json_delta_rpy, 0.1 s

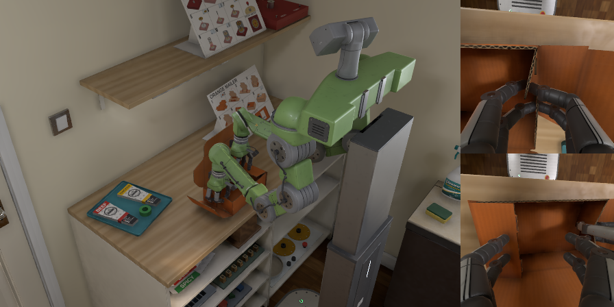R 469 -24 109, -1 10 -100, -6 99 10, 90, tips 18 -53 146, 18 53 147, -18 54 146, -18 -56 146. L 458 122 44, 7 -1 -100, -6 100 -1, 0, tips 18 -8 136, 18 -22 148, -18 -7 140, -18 7 139. Base. Camera -558 1215 1357, 53 -61 -58, -76 -65 0

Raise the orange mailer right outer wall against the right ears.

{"right": {"position": {"x": 0.7, "y": -9.4, "z": 14.1}}, "left": {"position": {"x": 0.1, "y": 0.3, "z": -0.1}}}
